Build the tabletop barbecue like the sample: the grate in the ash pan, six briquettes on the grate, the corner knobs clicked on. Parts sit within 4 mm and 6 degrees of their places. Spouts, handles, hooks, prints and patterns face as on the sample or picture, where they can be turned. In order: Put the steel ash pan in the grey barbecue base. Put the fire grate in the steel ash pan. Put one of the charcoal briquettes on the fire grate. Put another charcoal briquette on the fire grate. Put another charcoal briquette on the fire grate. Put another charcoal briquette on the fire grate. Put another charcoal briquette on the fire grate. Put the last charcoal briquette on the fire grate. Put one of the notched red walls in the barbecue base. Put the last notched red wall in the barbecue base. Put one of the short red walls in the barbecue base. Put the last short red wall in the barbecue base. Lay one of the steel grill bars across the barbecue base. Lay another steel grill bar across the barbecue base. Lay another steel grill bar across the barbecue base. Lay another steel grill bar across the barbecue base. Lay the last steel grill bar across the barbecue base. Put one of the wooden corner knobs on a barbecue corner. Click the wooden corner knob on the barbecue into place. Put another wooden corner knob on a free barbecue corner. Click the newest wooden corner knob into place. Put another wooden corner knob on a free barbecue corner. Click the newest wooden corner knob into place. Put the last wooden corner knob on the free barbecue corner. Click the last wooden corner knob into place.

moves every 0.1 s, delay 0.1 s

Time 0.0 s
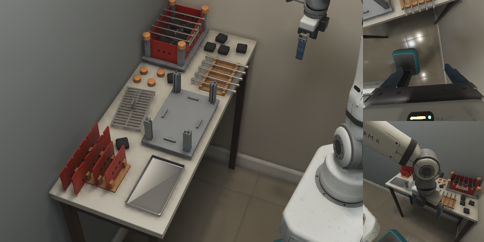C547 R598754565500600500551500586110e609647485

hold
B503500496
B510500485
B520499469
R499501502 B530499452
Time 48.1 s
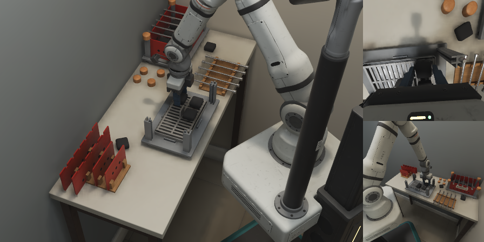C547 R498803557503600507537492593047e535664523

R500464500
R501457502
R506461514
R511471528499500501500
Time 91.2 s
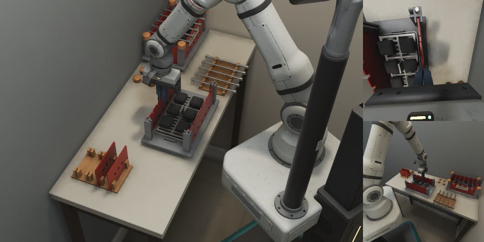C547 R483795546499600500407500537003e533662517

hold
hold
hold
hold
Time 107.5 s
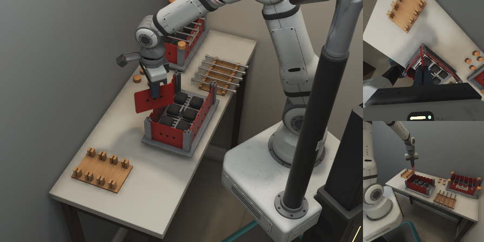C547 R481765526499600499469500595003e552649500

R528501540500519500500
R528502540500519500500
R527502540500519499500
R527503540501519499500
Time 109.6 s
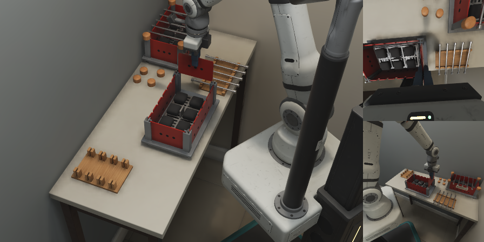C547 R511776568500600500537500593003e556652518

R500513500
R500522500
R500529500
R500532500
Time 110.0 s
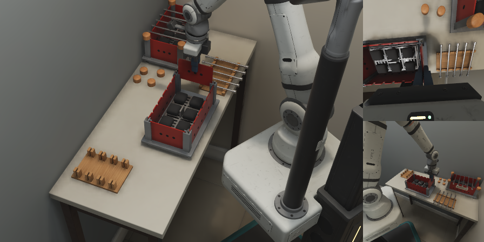C547 R511784568500600500537500593003e551656523

R500531500
R500525500
R500516500
R500507499
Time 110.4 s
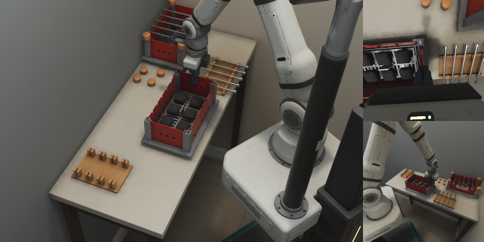C547 R511796568500600500537500593003e546661529

R501501499
hold
hold
R500500500500500500521
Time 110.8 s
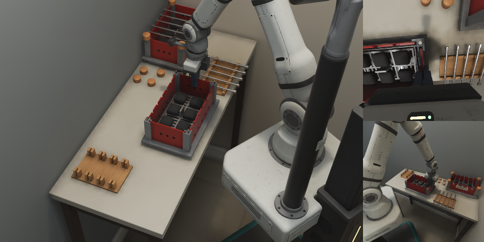C547 R511797568500600500537500593003e546661529

hold
hold
hold
hold
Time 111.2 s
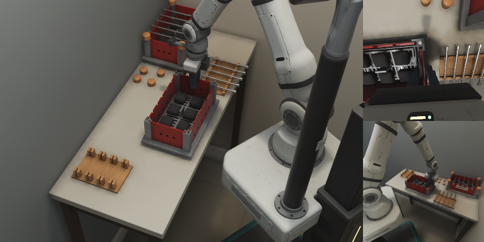C547 R511797568500600500537500593024e546661529

hold
R500498500
R500490500
R501479501
R505471506
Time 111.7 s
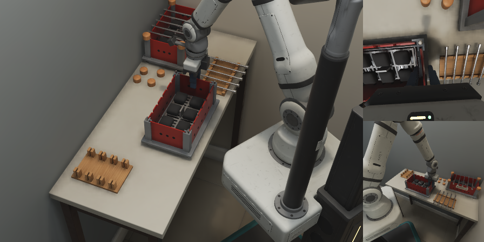C547 R511795568500600500537500593024e548659527

R510470514
R517483527
R523500536500501500500
R525513540
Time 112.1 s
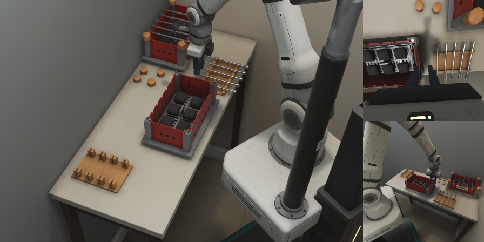C547 R516785576500600500537500593024e554657528

R525517540
R525519539
R525520539
R525521538
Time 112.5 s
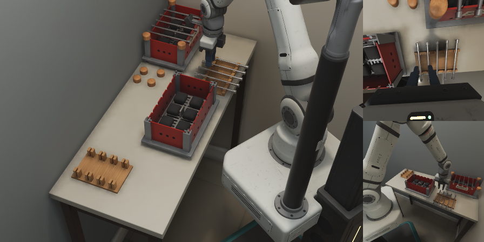C547 R527793593500600500538501593024e556664541

R525521537
R524521536
R522521534
R517517527501501500500
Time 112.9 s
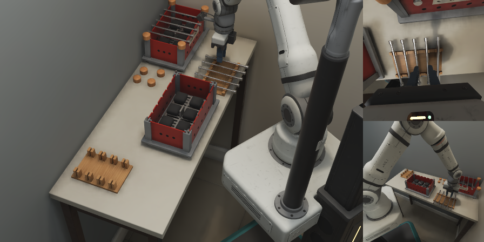C547 R538802609500600500537501593024e560674554

R511511518
R506505509
hold
hold
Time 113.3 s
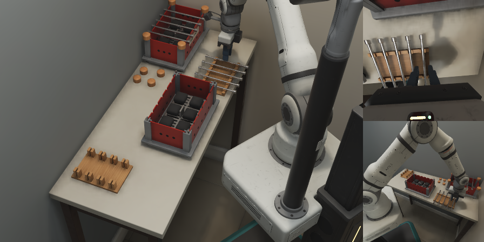C547 R542807616500600500538500592024e561677558

hold
hold
R499508500
R499517500
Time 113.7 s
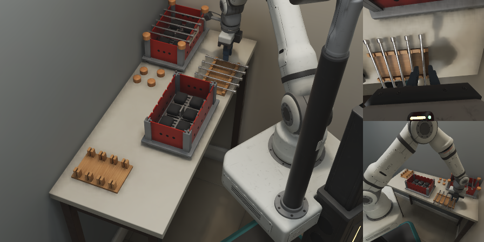C547 R542807616500600501538500592024e561678558

R500521500
R500518500
R500510500
R500503500
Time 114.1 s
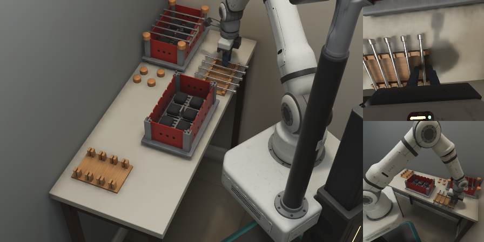C547 R542815616500600500538500592024e560682562

hold
hold
R500500500500500500476
hold
hold
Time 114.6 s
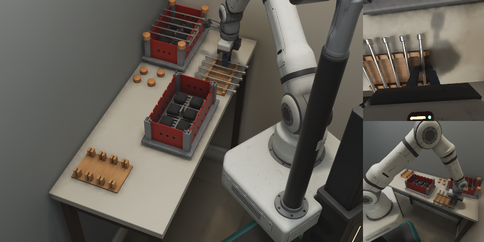C547 R542815616500600500538500592024e560682562

hold
hold
hold
R500493499
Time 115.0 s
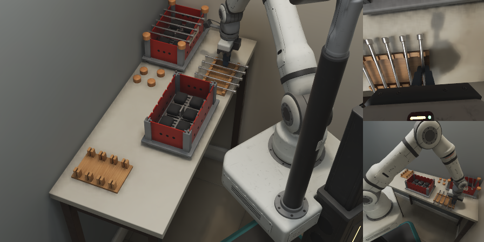C547 R542815616500600500538500592007e560682562

R499482498
R494471490
R487466477
R481466467
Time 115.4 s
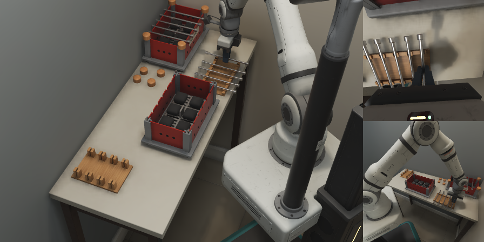C547 R540807613500600501539500592007e560674555

R477469462499499500500
R475473459
R475475458
R474477457
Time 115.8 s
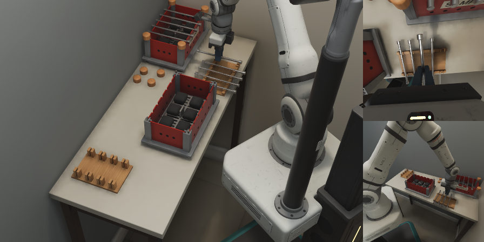C547 R530794597500600500538500593007e557663540

R474479456
R473482456
R473483455
R473486455
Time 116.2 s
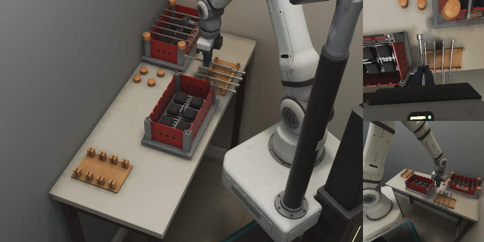C547 R518785578500600500538500593007e555656525

R473489456500499500500
R477495462
R484502473
R491505485
